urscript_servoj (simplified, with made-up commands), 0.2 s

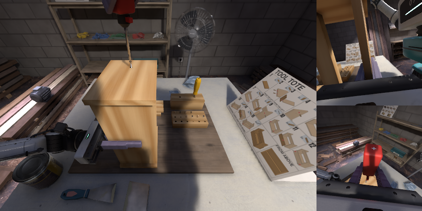R joints 143 22 -100 98 -77 50 45, 485 81 515, 64 54 -54, 65 -76 1, 42. L joints 70 67 -105 112 9 46 50, 355 63 189, -1 -100 2, -100 1 0, 15. Torso joints 314. Base. Head 0 43. Camera 150 -1 529, 73 0 -68, 0 -100 0
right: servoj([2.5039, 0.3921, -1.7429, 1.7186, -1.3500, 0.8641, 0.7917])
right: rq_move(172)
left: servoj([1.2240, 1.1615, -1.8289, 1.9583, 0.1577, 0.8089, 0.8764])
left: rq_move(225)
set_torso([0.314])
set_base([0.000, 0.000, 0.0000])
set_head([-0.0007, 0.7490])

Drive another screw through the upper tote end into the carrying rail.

right: servoj([2.4824, 0.3748, -1.7650, 1.7249, -1.3515, 0.8640, 0.8036])
right: rq_move(192)
left: servoj([1.2305, 1.1619, -1.8288, 1.9606, 0.1560, 0.8055, 0.8842])
left: rq_move(255)
set_torso([0.313])
set_base([0.000, 0.000, 0.0001])
set_head([0.0018, 0.7487])
